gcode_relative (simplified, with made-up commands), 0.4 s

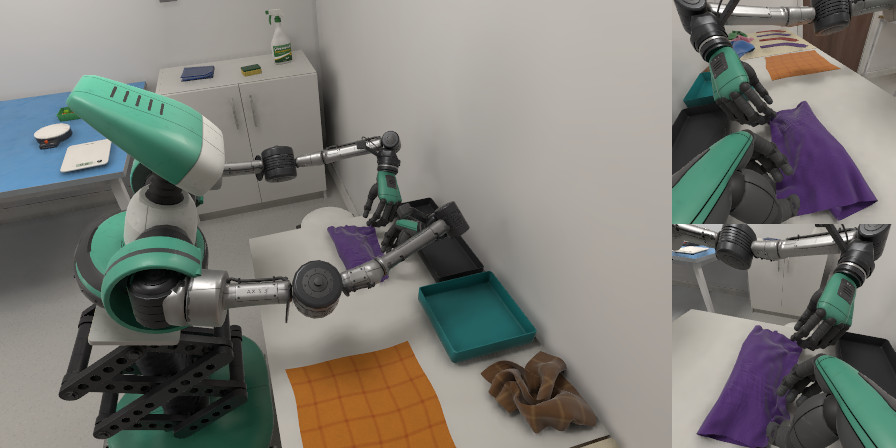R 614 -77 55, -50 0 -86, 9 99 -6, 32, tips 15 24 124, 21 70 125, 4 70 125, -13 71 122, -28 73 109. L 612 86 51, -50 -1 -87, -9 99 4, 23, tips 15 -28 124, 21 -65 125, 4 -66 125, -13 -66 121, -27 -69 110. Base. Camera 333 -831 802, 15 77 -63, 97 -24 -5

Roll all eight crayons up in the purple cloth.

T1 G91 G1 X-6.0 Y-2.8 Z22.6 A-1.0 B-6.2 C-3.8 S49.7
T1 M100 (thumb) -0.1 -7.5 0.0
T1 M100 (index) 0.0 7.3 0.0
T1 M100 (middle) 0.0 7.3 0.0
T1 M100 (ring) 0.0 7.4 0.1
T1 M100 (little) 0.0 7.0 0.1
T2 G91 G1 X-5.2 Y17.4 Z24.9 A0.9 B-7.0 C2.1 S23.2
